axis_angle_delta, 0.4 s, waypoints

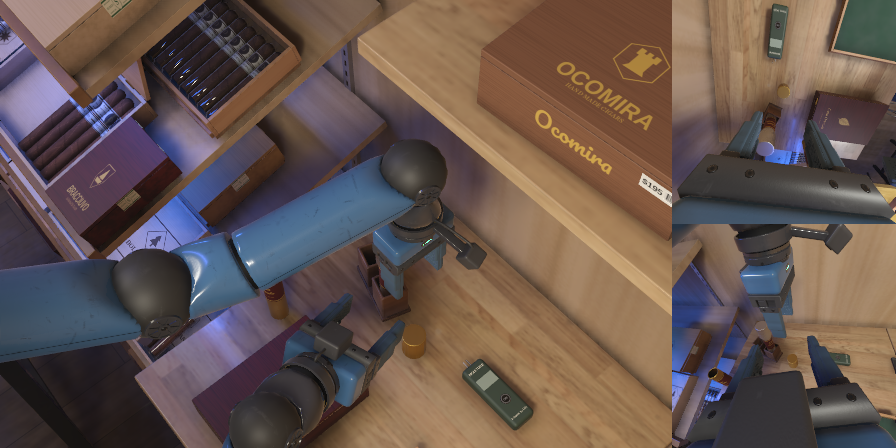R 595 5 282, 86 29 -42, 32 -95 0, 64. L 699 40 236, 0 0 -100, -100 2 0, 59. Camera 301 -407 1269, 30 46 -83, 78 -63 -7

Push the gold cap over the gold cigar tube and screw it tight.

right position: 0.0 0.0 -9.9
left position: 0.1 0.0 -9.9
